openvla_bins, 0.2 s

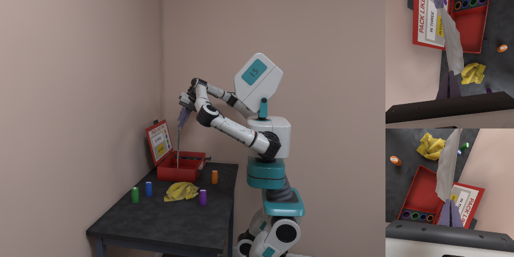R -82 -59 1814, -42 90 7, -90 -41 -14, 3. L -68 -16 1592, -43 84 35, 90 41 13, 3. Base. Camera 669, 0 -98 -19

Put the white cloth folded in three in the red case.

128 128 128 128 128 128 9 128 128 128 128 128 128 10 129 128 106
